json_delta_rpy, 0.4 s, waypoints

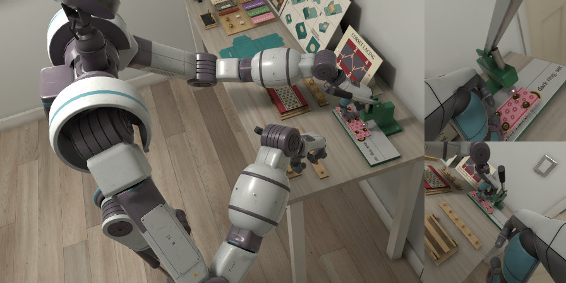R 538 -170 155, 1 0 -100, 94 35 1, 10, tips 24 36 133, 26 80 136, 8 55 93. L 829 65 30, -4 -13 -99, -94 34 0, 8, tips 24 -38 133, 26 -79 135, 8 -55 93. Base. Camera 189 -1028 1293, 6 69 -72, 95 -26 -17

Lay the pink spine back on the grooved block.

{"right": {"position": {"x": 0.1, "y": 0.0, "z": -0.4}, "thumb": {"thumb_x": 0.1, "thumb_y": 0.1, "thumb_z": 0.0}, "index": {"index_x": 0.0, "index_y": 0.0, "index_z": -0.1}, "middle": {"middle_x": -0.1, "middle_y": 0.0, "middle_z": -0.2}}, "left": {"position": {"x": -1.5, "y": 0.5, "z": -8.2}, "rotation": {"roll": -0.5, "pitch": 0.0, "yaw": 0.0}, "thumb": {"thumb_x": 0.1, "thumb_y": -0.1, "thumb_z": 0.0}, "index": {"index_x": 0.2, "index_y": -0.2, "index_z": 0.2}, "middle": {"middle_x": -0.1, "middle_y": -0.1, "middle_z": 0.2}}, "base": {"forward": 0.0, "left": 0.1, "turn_left": 0.0}}
